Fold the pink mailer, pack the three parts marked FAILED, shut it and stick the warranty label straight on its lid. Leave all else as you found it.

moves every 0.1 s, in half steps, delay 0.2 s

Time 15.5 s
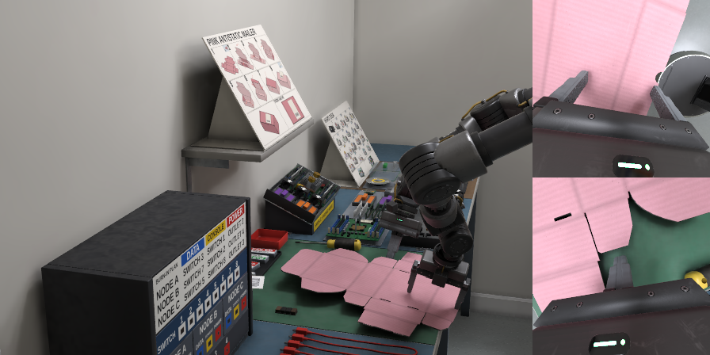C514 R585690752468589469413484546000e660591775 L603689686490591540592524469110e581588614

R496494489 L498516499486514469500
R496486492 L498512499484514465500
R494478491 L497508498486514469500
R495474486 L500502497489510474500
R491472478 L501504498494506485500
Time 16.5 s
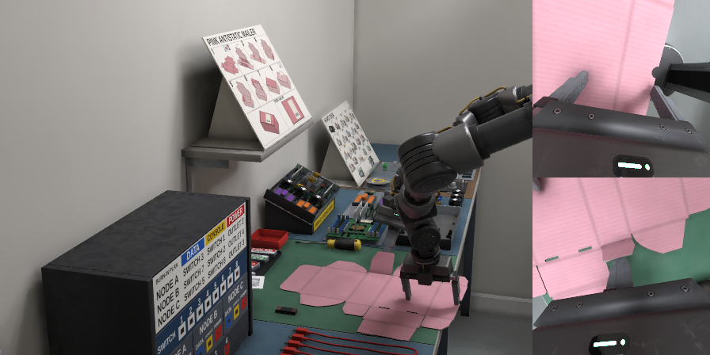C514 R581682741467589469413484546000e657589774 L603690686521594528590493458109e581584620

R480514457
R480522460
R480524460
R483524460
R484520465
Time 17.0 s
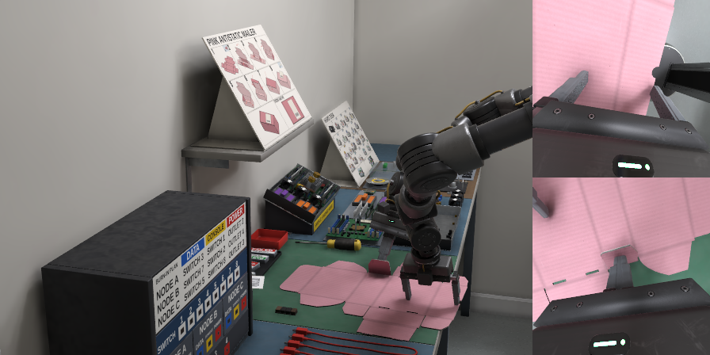C514 R576684730467589469413484546000e652591765 L603690686521594528590493458109e581584620

R486516472
R490514483
R494514491
R497510498
hold
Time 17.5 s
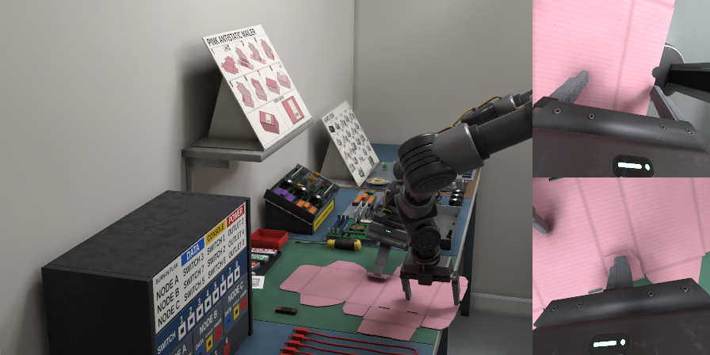C514 R573688723467589469413484546000e648593755 L603690686521594529590493458110e581584620

R497502500
hold
hold
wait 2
R498504503
hold
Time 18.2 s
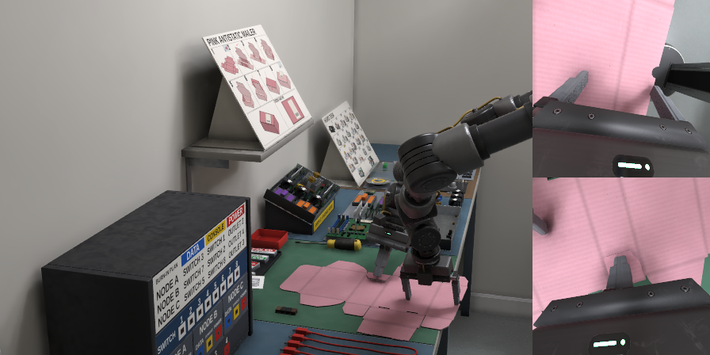C514 R573689723467589469413484546000e647594754 L603690686521594529590493458110e581584620

hold
hold
R505474506
R517446510e517472570 L500506500496496495490
R537428508e530466593 L493490500494466491500
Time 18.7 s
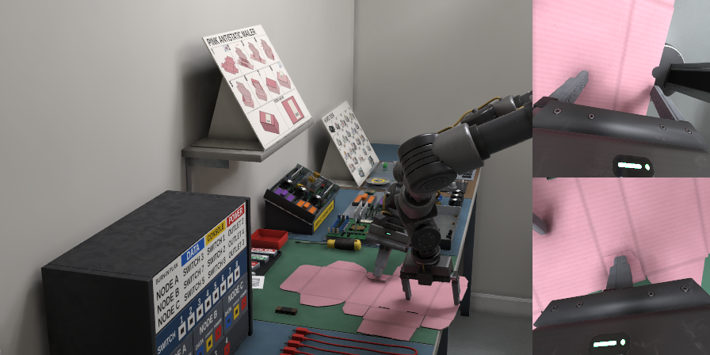C514 R573689723467589469413484546000e647594754 L603690686521594529590493458110e581584620

R560436497e540474590 L483476500494434488465e494500465
R583464483502502501500e556498578 L469472504494412488500e496504462
R600494470505504506500e564520561 L457482510496408489464e502512474
R612514465507504508500 L450494513494408488500
R613518467508504509500 L445502516494410488464
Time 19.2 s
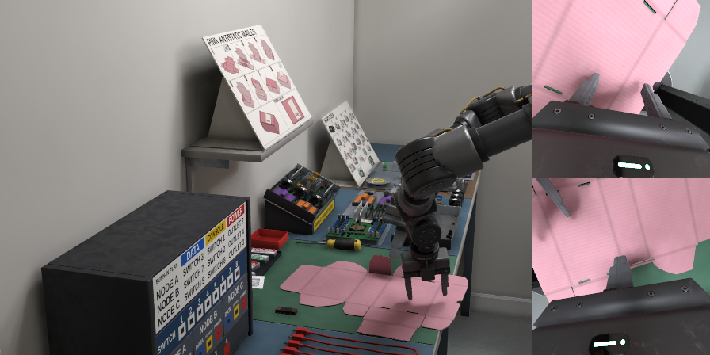C514 R586676722466589471413482547000e656589773 L598686687513593533599485502068e580585614

R611520469507504508500 L441504518494410491500
R611522466508504506500 L441504518494408491464e514522515
R607522461510504507500e552538507 L445502516494408491500e513518525
R605526457508504509500e551544499 L448504516494414491500e515518534
R604534456508504509500e556550492 L466518509496442495500e515520526
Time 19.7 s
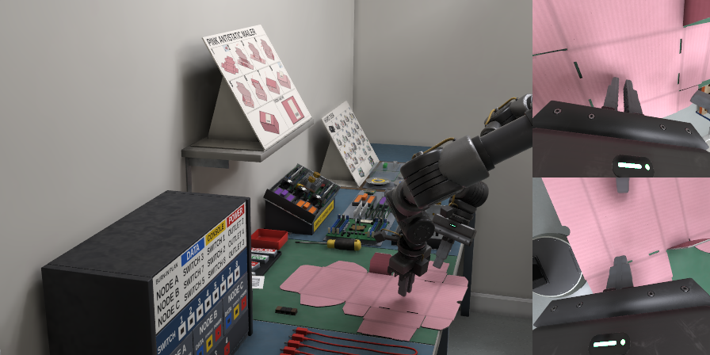C514 R613680713459589479417473549000e672598781 L585686691496595532567479571003e583590613

R592542462508504509500e552552484 L486530505498476499500
R554568478e535544477 L499532502
R508584496e515534471 L500524500500500500500
R476562509502500501500e496516479 L500516500
R469520511
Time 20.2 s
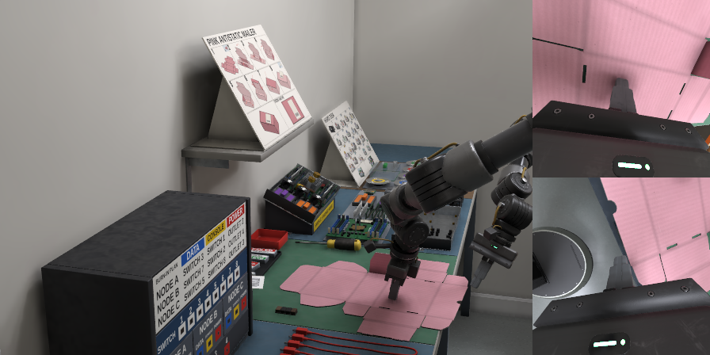C514 R633692705453587486420465549000e684609779 L579691693489596527539480590000e586594619

R476480512
R484460508
R481448508 L501514498
R473446509
R462448511
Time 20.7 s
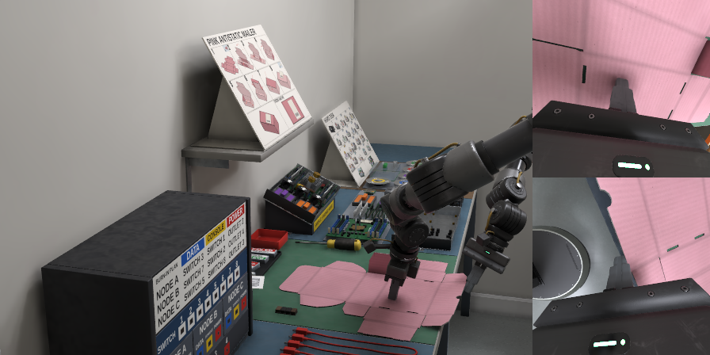C514 R629692707453587486420465548000e683610777 L579691693489596527539479590000e586595619

R454450515e472470511
R447460517e468470509
R440470520e469472504
R437484523e473478499
R437496523
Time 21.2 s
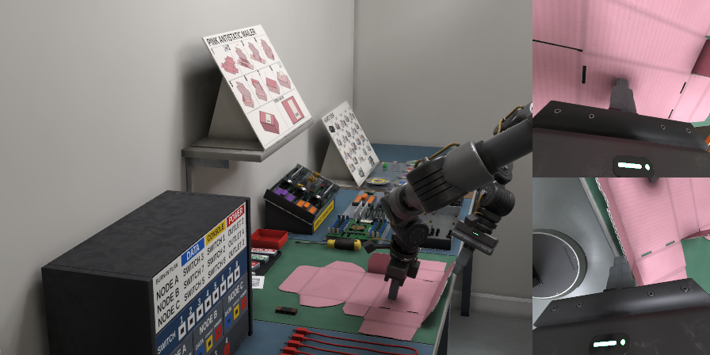C514 R621682711453587486420465548000e678604780 L579691693488596527539479590000e586595619

R440510523
R446520522
R451526521
R456528519
R458526519
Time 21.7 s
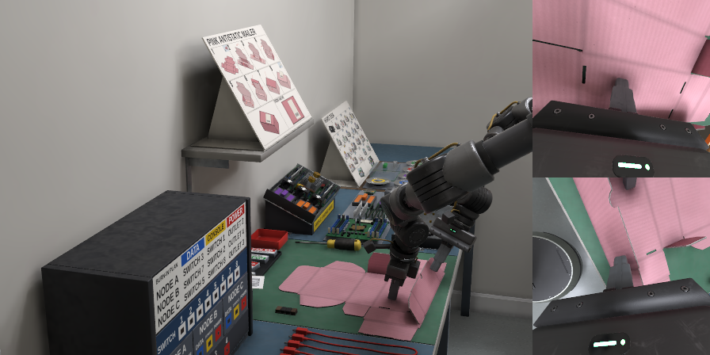C514 R608683716453587486420465549000e673601779 L579691693488596527539479590000e586595619

R456526519
R458530519
R462534517
R468532516
hold
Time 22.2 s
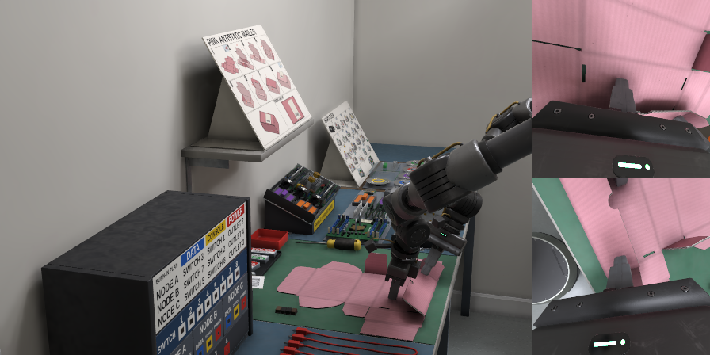C514 R603686718453587485419465548000e671601777 L579691693487595528539479590000e587595620

hold
hold
hold
hold
hold
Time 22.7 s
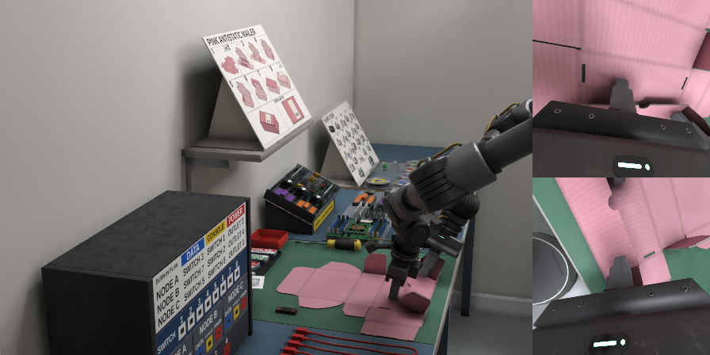C514 R602688718454587485419466548000e670602776 L579691693488595527539479590000e587595619

hold
hold
hold
hold
R492494507
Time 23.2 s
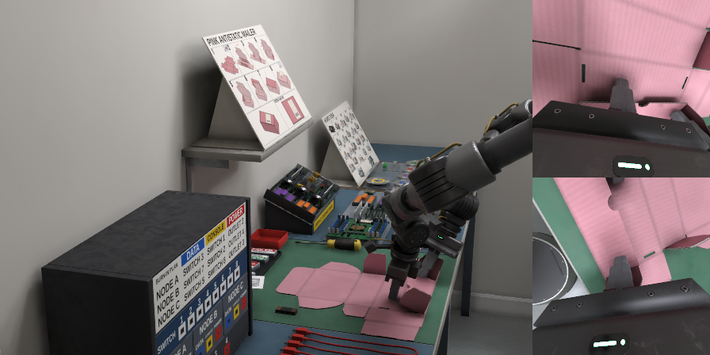C514 R602688718454587485419466548000e670602776 L579691693488595527539479590000e586595619

R508474503e504486518
R528460496
R548460486
R560474480
R563492483
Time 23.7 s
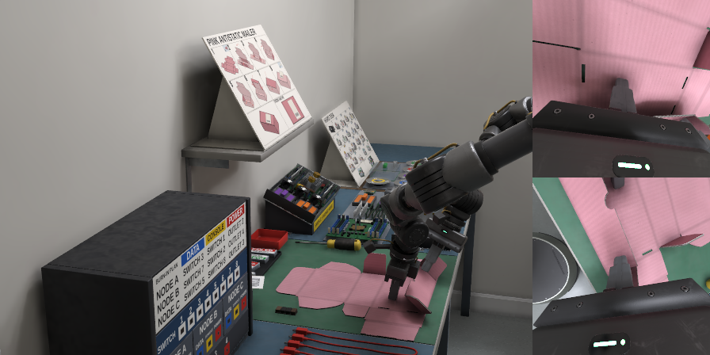C514 R605682718453587486420465549000e671600779 L579691693489596527539479590000e586595619

R565506494
R564514508496496495514e533498525
R552520524492482471500e491462526
R539516537485468444532e445436513
R518508549486470442500
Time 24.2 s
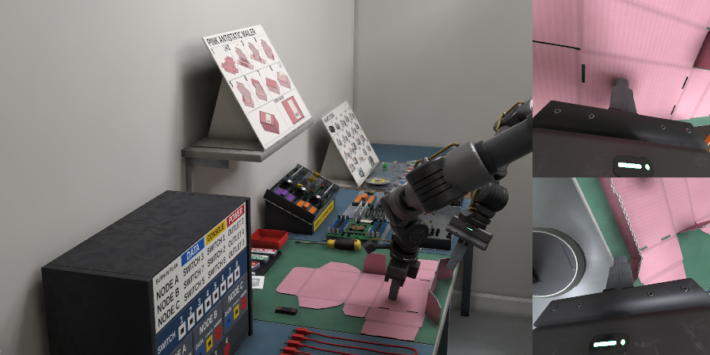C514 R622681716455588484418467548006e679601783 L579691693489596527539479590000e586595619

R500502553492484464520
R483498552
R473498549500500497508
R460498533
R450500503
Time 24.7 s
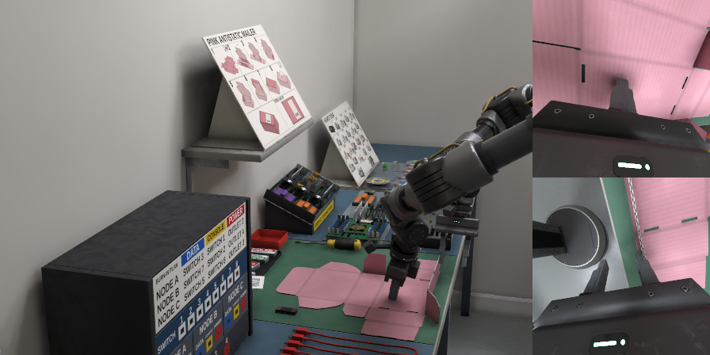C514 R624683727486595472406497535053e671590787 L579691693489596527539479590000e586595619

R447500475
R449500459500500500494
R458500453
R468500456500500500480
R479500461
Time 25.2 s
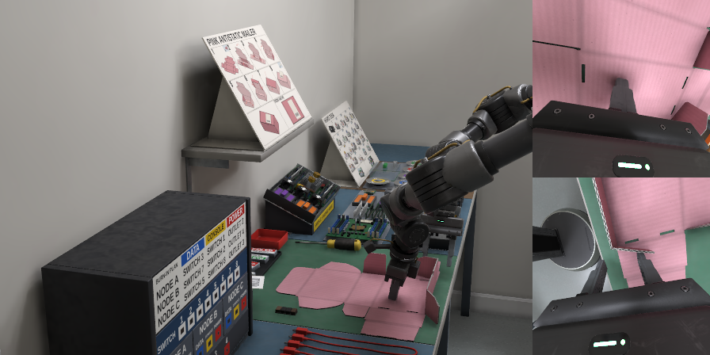C514 R613682725486595472406497535054e665589782 L579691693489596527539479590000e586595619

R488502463500500500481
R494502465
R496502469499500502486
R499502474
R496502472e489500484
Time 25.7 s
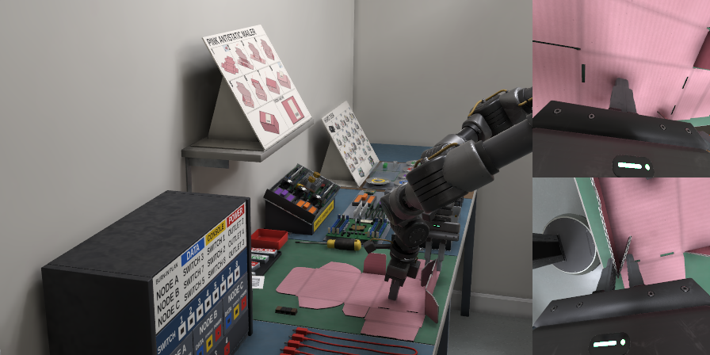C514 R609682716487595472406497535014e659591774 L579691693489596527539479590000e586595619

R491502468499498502500
hold
hold
hold
hold
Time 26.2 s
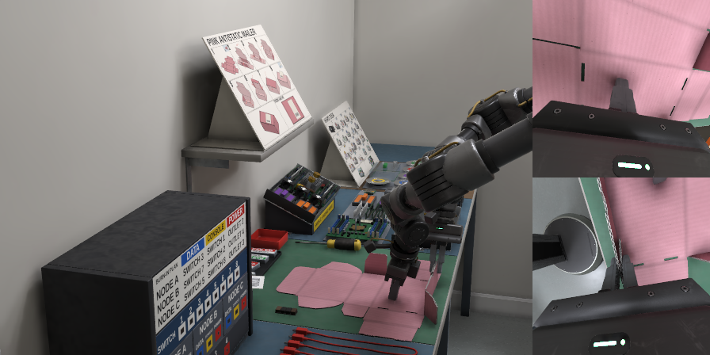C514 R610683712487596473406497535008e657591772 L579691692489596526539480590000e586594619

R491494486496500502517
R490484483
R491456486
R494436501499504502503
R477434530497532500500
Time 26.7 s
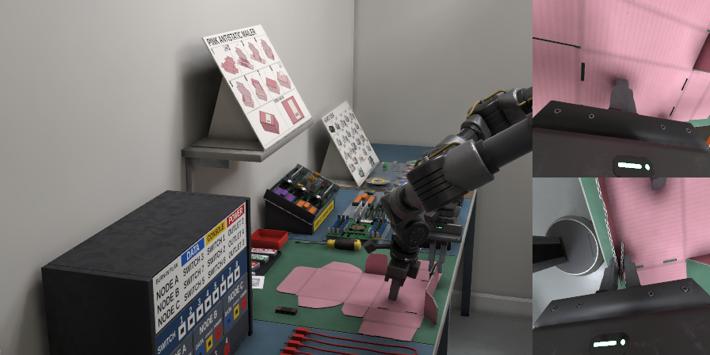C514 R609680710487595472406497535020e656591771 L579691692489596526539480590000e586594619

R455448553493566500490 L500514503
R431466561490586497500
R421480555490592497500e504500505
R411490551491592498500e491504488
R408496548491592498496e484506478
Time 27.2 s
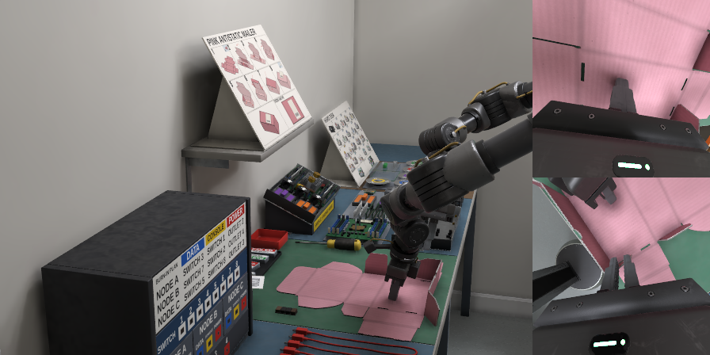C514 R600667719476594477430500572011e658586778 L579691692489596526539480590000e586594619

R409498547491588498500 L502514501
R408500548491590498495
R412504546493590500500
R416516544493586500500
R425550536496558499500
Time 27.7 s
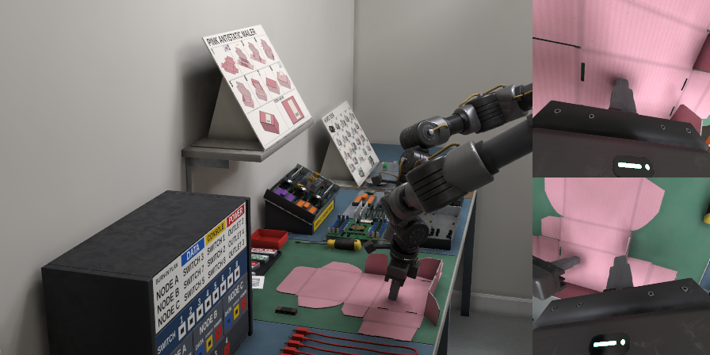C514 R578666731465593493501508600000e653587771 L579691692489596526539480590000e586595619

R437582530497528500500
R453588522500508500500
R469572514
R493540502
R516518495
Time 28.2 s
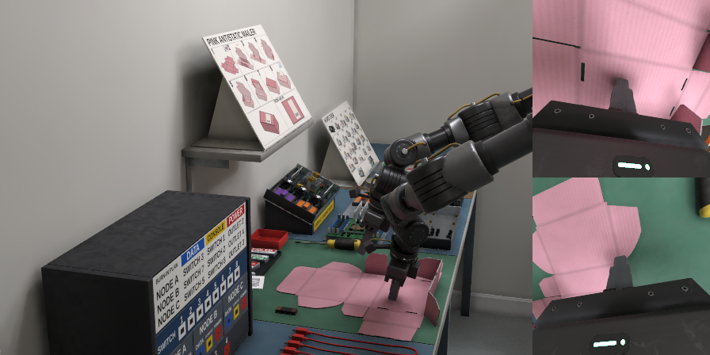C514 R563680739465594503536511593000e644590751 L579691692489596527539480590000e586595619

R524496495e522508547
R522486494e519502544
R519476494e517496543
R524474491500500500500e520500543
R534470485e527502548
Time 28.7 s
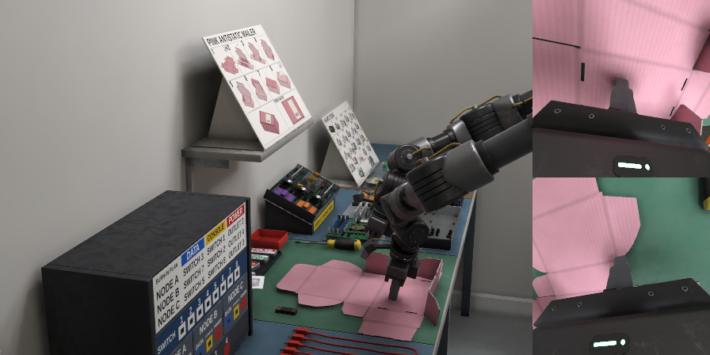C514 R567681738464593503536510593000e646592752 L579691692489596526539480590000e586595619

R543472483500500503500e533508550
R550478483502500507500e538514549
R556486482503500510500
R557496481503500510500
R556504479502500507500
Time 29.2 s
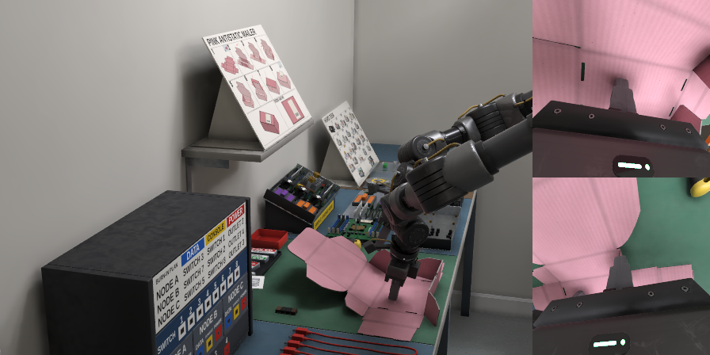C514 R576674734460592505536510593000e653594764 L579691692489596527539479590000e586595619

R553514480502500507500
R548520483502500507500
R540526487504500505500
R530526490502500504500e518514506 L500514503
R520528493502500501500
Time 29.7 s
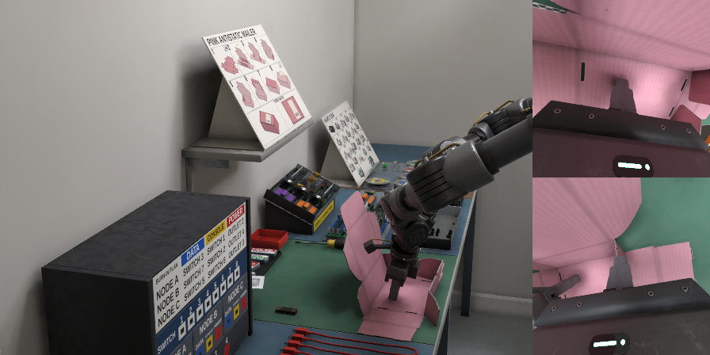C514 R588674730452588508536511593000e663599771 L579691692489596527539479590000e586595619

R512524497
R504520501
hold
hold
L502468484504528511511
